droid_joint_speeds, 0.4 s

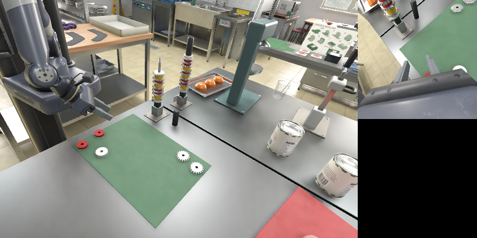R joints 32 34 122 73 47 33, 405 -28 81, 44 56 -71, 79 -62 0, 45. Torso joints 495. Base. Camera 859 -420 512, -32 73 -61, 87 48 11

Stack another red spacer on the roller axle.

[0.30, 0.33, -0.13, -0.08, 0.05, -0.31, 0.59, 0.000, 0.000, 0.000, 0.000]
